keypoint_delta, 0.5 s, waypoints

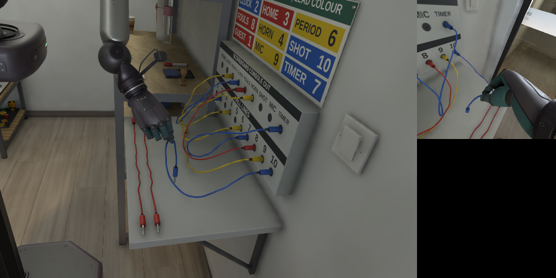R -52 407 673, 35 91 23, 55 0 -83, 0, tips 15 41 126, 16 54 126, 6 45 63, -10 43 56, -22 42 51. Base. Camera 607, 7 51 86, 99 -13 0

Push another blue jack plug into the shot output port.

R499542501501501500501501500t501517494i503482493m500500500r500500500l500500500 B500500500
